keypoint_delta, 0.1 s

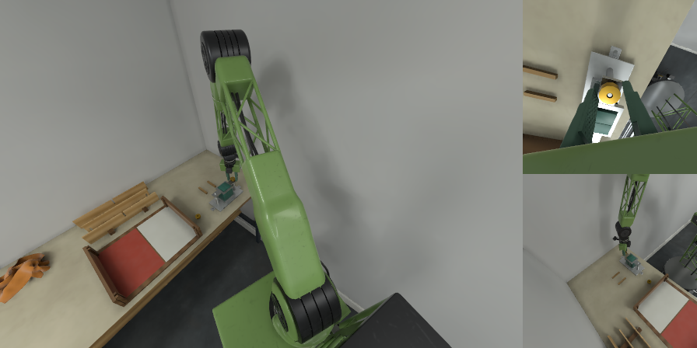R -174 778 776, 0 100 0, 99 0 -12, 38. Camera 882, 0 69 73, 100 0 0

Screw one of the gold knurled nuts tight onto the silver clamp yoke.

R500500500501500480498500521
